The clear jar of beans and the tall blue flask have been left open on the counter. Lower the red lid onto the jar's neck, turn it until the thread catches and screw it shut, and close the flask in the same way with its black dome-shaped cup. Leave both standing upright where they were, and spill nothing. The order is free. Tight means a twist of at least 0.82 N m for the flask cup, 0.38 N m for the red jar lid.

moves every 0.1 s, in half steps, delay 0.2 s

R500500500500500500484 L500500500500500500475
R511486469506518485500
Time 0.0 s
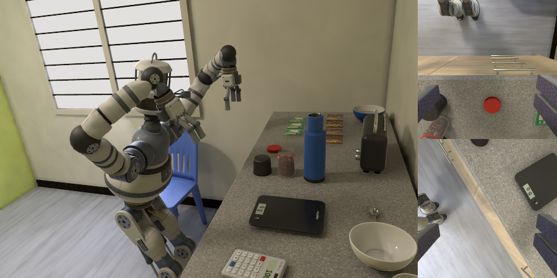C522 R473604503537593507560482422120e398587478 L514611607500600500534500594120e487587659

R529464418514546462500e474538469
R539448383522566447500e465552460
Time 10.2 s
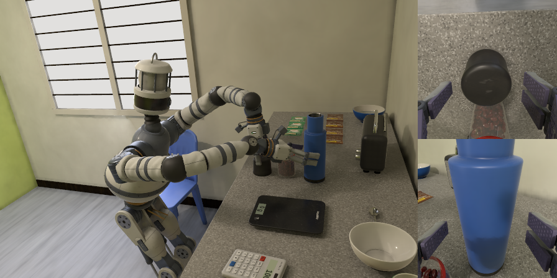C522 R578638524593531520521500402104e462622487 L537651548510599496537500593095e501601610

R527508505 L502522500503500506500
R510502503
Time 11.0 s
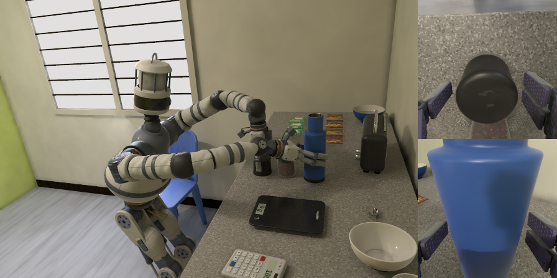C522 R584640525593531520520500402104e466624493 L537655547505600498538500593095e502604607

R500500500500500500460
R500500498500500500460
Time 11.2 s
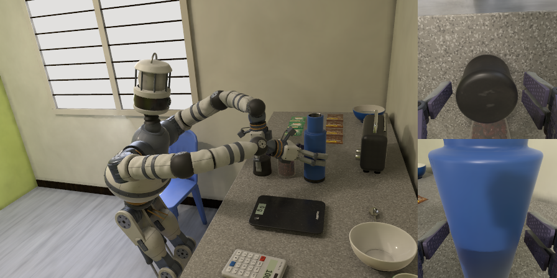C522 R584640525593531519520500402083e466624493 L537655547505600498538500593095e502604607

R500500498500500500490 L500500500500500500460
R500500498500500500490 L500500500500500500460
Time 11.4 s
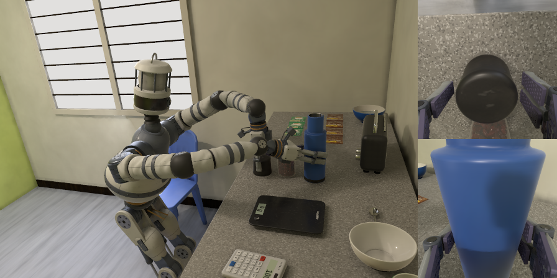C522 R584640526593531519520500402072e466624493 L537655547505600498538500593072e502604607

R500500498500500500490 L500500500500500500490
R500494496 L494484503500498500490
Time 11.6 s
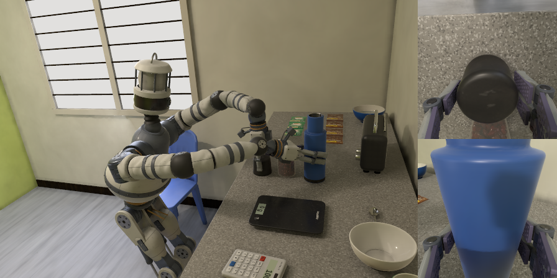C522 R584640525593531520520500402072e466624493 L537655547505600498538500593072e502604607

R498484496 L487456510498494500490e495482513
R487474487498500498500 L479426512496484498500e486466520
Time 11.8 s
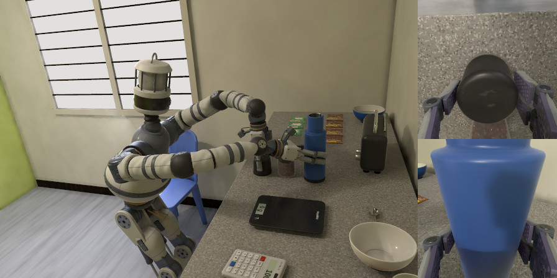C522 R584640525593531520521500402072e466623493 L537655548505600498537500593072e501603608

R469466479495502494500 L472404515494468499500e476454519
R448470468495502493500 L465394514492446497500e468448518
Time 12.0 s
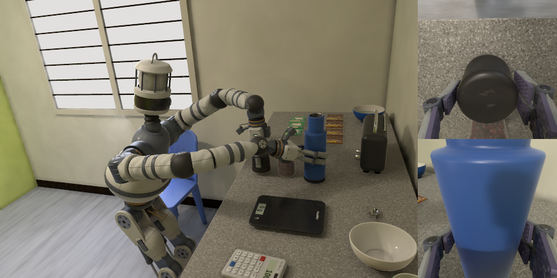C522 R583638524593531519520500402072e465622492 L535648549506600497533501595072e500600610

R429480460493504491500 L461394510486424498500
R417486461491504489500e435518421 L460394506482410498500
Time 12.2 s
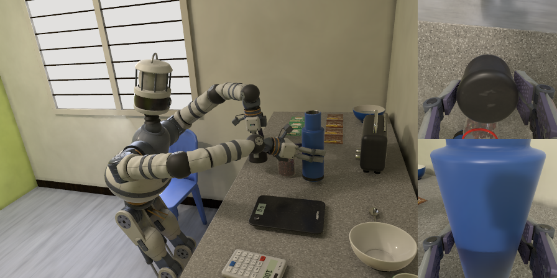C522 R579635521594529517519497402072e461621487 L532636550508600495515504599072e497595612

R408488472491504489500 L460392506478402499500
R408490486490504487500 L460394505476400501500
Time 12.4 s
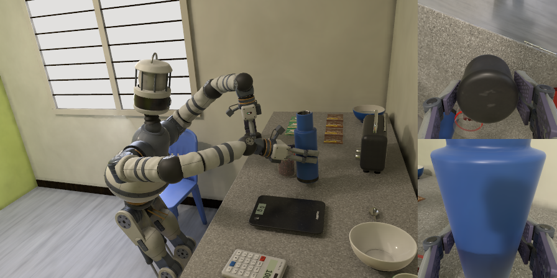C522 R570634517595526514516493402072e454622478 L528625551511599491483510598072e493589614

R405492501488504487500 L460394506472400503500
R407494517488504485500 L460396505470402503500
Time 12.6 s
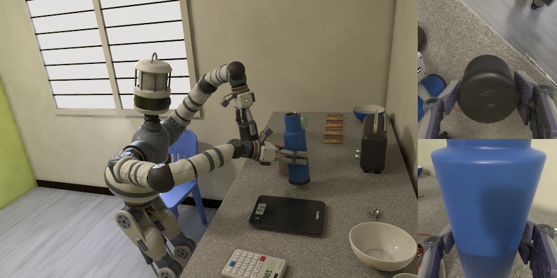C522 R560633515597522511514488402072e447625472 L524614552515598487450519585072e487583615

R411494530488504485500 L460396505468402506500e453472491
R417494546488506485500 L464412502471410507500e470488487
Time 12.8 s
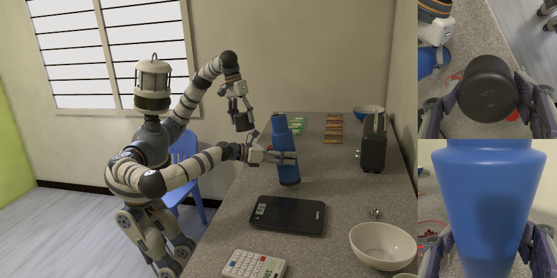C522 R550633516598518508511483402072e442627468 L520603552519597483424525560072e481578616

R426496559488506487500 L474434501475424507500e487496487
R437498569488504487500 L486458500480446504500e493498491
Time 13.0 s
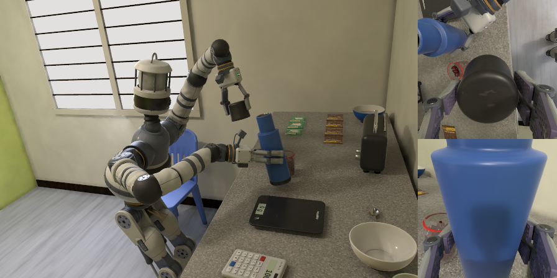C522 R541633520599514505508478403072e440629466 L516594553523595479409528529072e477577614

R450504576491502489500 L494482499490474503500e498500496
R463512567493502493500 L500502498496488502500e502502502
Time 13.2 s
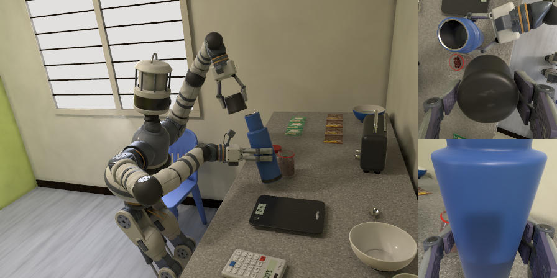C522 R534633526600509503505474404072e442629467 L514588553526594477404528507072e476576613

R477516549495502494500 L502508496496488500500
R487518528 L502510496496490500500
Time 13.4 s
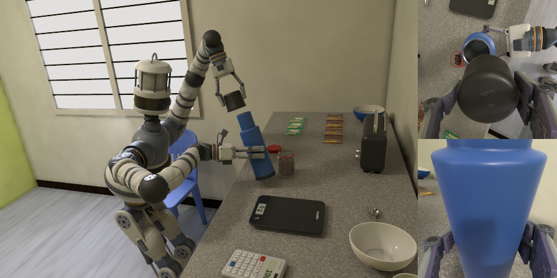C522 R530634534600506501503471404072e447630470 L514588552526594477404527502072e476576613

L500504496
R498500502 L500502500498498500500
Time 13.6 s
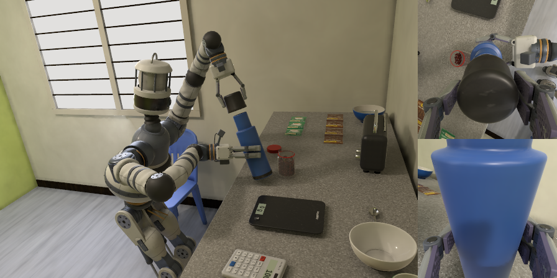C522 R529637537600505501502470405072e450631472 L514589552527594477404527497072e476576614

hold
L498500502500500500500
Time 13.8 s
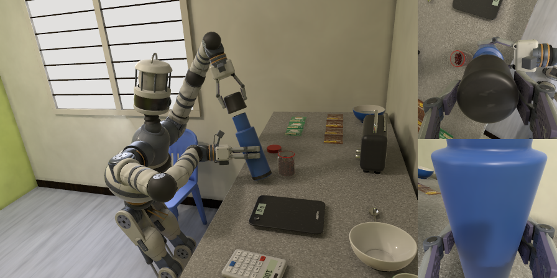C522 R529637537600505501502470405072e450631473 L514590552527593476404527497072e477576615

L498498500
hold
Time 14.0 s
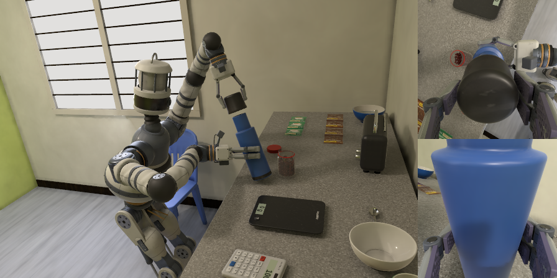C522 R529637537600505501502470405072e450631472 L514590552527593476404527496072e477576615

R498496502
R498494502 L500500500
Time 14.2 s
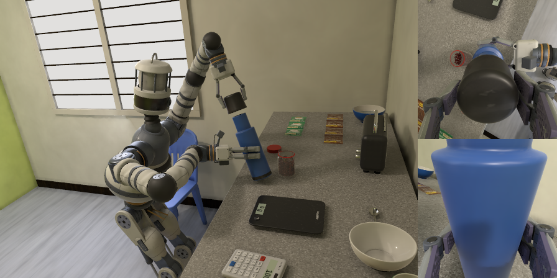C522 R529637537600505501502470405072e450631472 L514589552527593476404527497072e477576615

hold
hold
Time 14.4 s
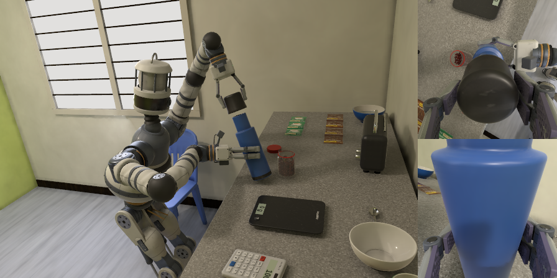C522 R529637537600505501502470405072e450631473 L514590552527593476404527497072e477576615

hold
L502504496501488506500
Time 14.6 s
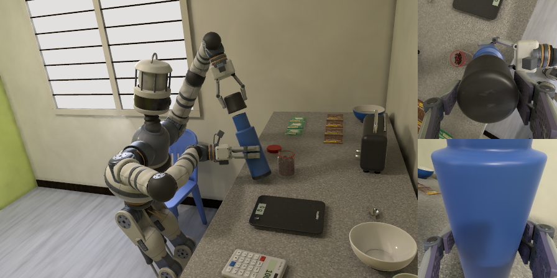C522 R529637537600505501502470405072e450631473 L514590552527593476404527497072e477576615

L503510490501476510500
L503518488501480508500
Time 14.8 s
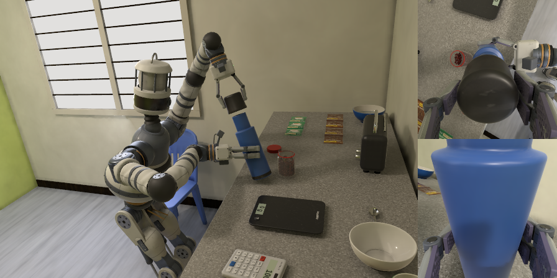C522 R529637537600505501502470405072e450631473 L514590552526594477403525494072e476577613

L505522491502488504500
L507530493
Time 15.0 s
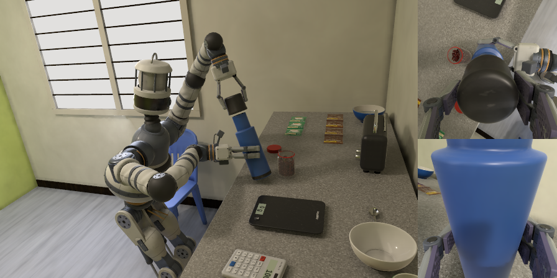C522 R529637537600506501502470404072e450631473 L514592550524595480403522486072e476578610

L511538489
L513546487
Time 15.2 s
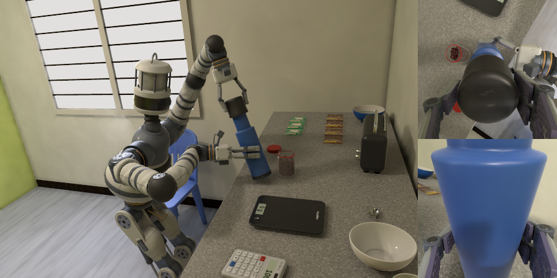C522 R529637537600505501502470405072e450631473 L515595549524595481404521484072e477578610

L513548488e525508521
L509538491
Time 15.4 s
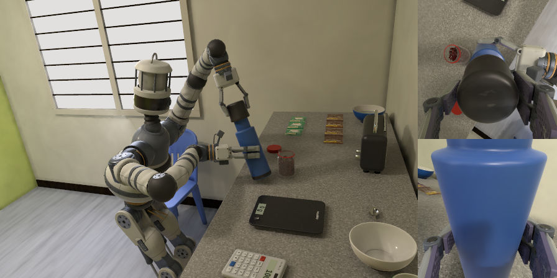C522 R529637537600505501502470405072e450631473 L517599548524595481404521484072e479579612

L505524493500506498500
R498498500498498498500 L504512496507530493500
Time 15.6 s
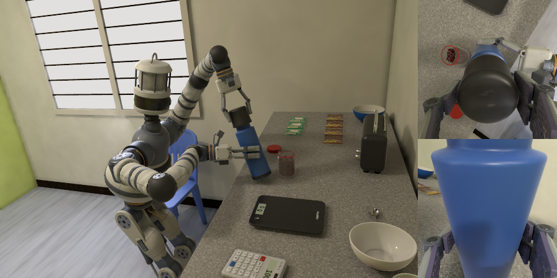C522 R529637537600505501502470405072e450631473 L518604547524595481404521484072e481579614

R498494500498496498500 L500504500517560486500
R498494502498494500500 L500502500524586479500
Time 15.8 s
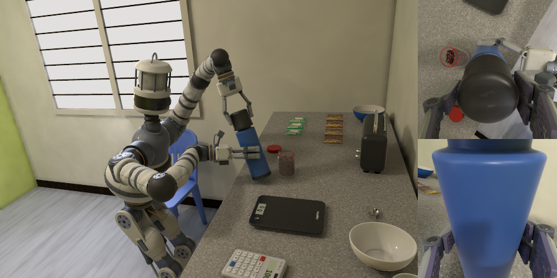C522 R529637537600506501503470405072e450631473 L518605546525595481403524492072e482580614

R498494502498494500500 L498502500527600475500e513508511
R498494502498492500500 L498504498529608473500
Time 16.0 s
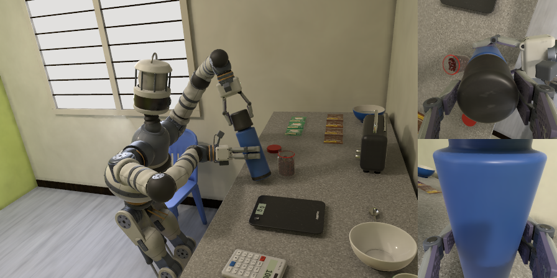C522 R529637537600506503504469405072e449631472 L518605546527594481407531521072e482580615

R498494502498492500500 L498504498531608474500
R500492502498494500500 L498502498531610474500e517510510
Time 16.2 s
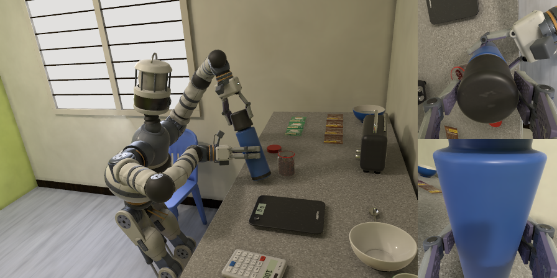C522 R529637537600507505507469405072e448631471 L518605546530593479426536556072e484580617

R498494502498494500500 L498504500533610472500
R500496500496494500500 L500506500533610472500
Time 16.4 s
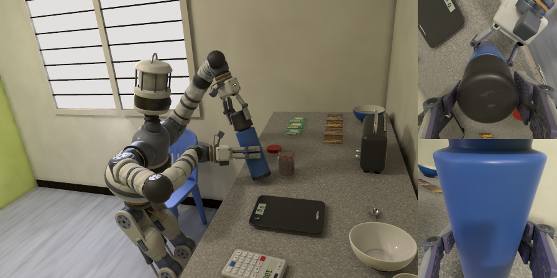C522 R529637537599507508509469405072e447631470 L518605546531592478456535583072e485581618

R498496500496494502500 L500506500531608472500e523514509
R498494500496494500500 L498504500533608472500
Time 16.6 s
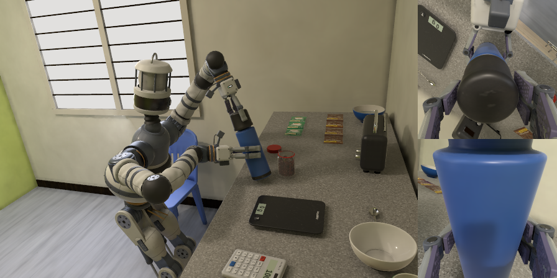C522 R529637537599508510512468406072e445630469 L518605546532591475495528596072e487582620

R498494502496494500500 L500504500533608472500
R498496500498494500500 L500504500533608472500e518516502
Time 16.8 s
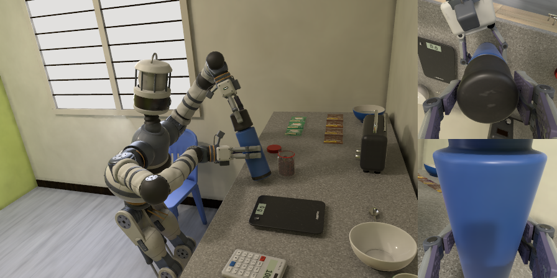C522 R529637537599509512514467406072e444630469 L518605546531591472535516592072e489583621

R498496500498494502500 L500504500531608472500
R498496500498492502500 L500504500531608470500
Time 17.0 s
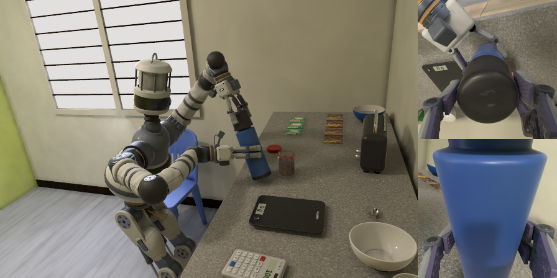C522 R529637537599509514516467407072e443630468 L518605546530591471568501573072e491585622

R498496500498492500500 L498504500531606470500e516518496
R498494500498492500500 L498502498531608470500
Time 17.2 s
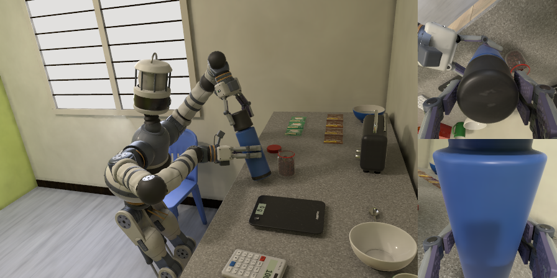C522 R529637537598511516519466408072e442629468 L518605546528591469590487542072e492586622

R498496500498494500500 L500502500529608473500
R500494500498494500500 L498500502529610473500e511512489
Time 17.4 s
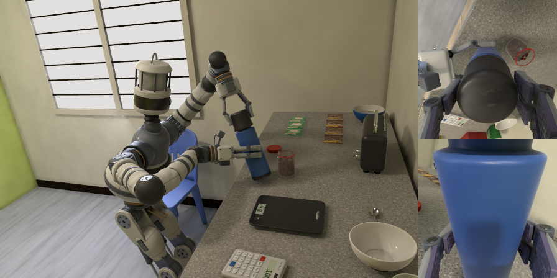C522 R529637537598511519521466409072e441629467 L518606546526591469596474505072e494588621

R498496502498492500500 L498502502531610472500
R500496500498492500500 L498502500531608472500
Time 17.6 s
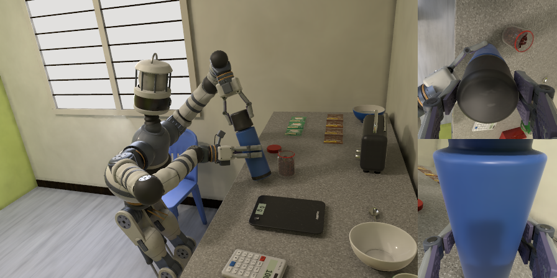C522 R529637538597512520523465409072e440629466 L518605546524592468587465465072e495589621

R498496500498494500500 L498502500531608474500e503510475
R498496500498494500500 L498502500531606474500
